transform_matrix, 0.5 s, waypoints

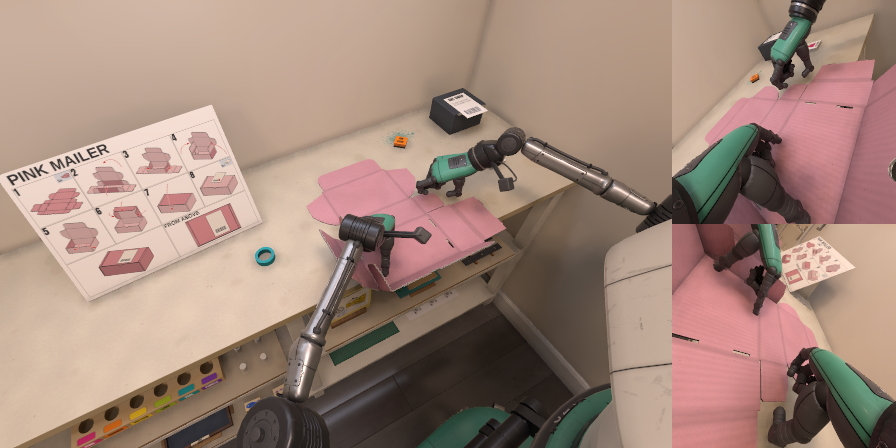R 611 -284 14, 18 2 -98, 60 79 12, 29, tips 15 16 107, 16 78 108, 6 44 74, -10 40 66, -21 39 60. L 554 -76 12, -12 -12 -99, -68 73 -1, 72, tips 15 14 123, 15 -104 124, 6 -44 74, -10 -40 66, -21 -39 60. Base. Camera 226 261 678, 54 -33 -77, -57 -82 -5
right matrix: -0.781 0.598 0.180 0.611 0.610 0.793 0.015 -0.284 -0.134 0.122 -0.984 0.014; gripper: 0.029; thumb: 0.015 0.016 0.107; index: 0.016 0.078 0.108; middle: 0.006 0.044 0.074; ring: -0.010 0.040 0.066; little: -0.021 0.039 0.060
left matrix: -0.721 -0.683 -0.119 0.554 -0.673 0.730 -0.118 -0.076 0.167 -0.005 -0.986 0.012; gripper: 0.072; thumb: 0.015 0.014 0.123; index: 0.015 -0.104 0.124; middle: 0.006 -0.044 0.074; ring: -0.010 -0.040 0.066; little: -0.021 -0.039 0.060
base: 0.000 0.000 0.000

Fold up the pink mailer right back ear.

right matrix: -0.782 0.598 0.177 0.615 0.610 0.793 0.016 -0.286 -0.131 0.121 -0.984 0.012; index: 0.015 0.077 0.108; middle: 0.006 0.044 0.075; little: -0.021 0.039 0.059
left matrix: -0.720 -0.681 -0.135 0.553 -0.673 0.732 -0.105 -0.074 0.171 0.016 -0.985 -0.008; gripper: 0.071; thumb: 0.014 0.010 0.124; index: 0.015 -0.110 0.122; middle: 0.006 -0.044 0.075; ring: -0.010 -0.040 0.065
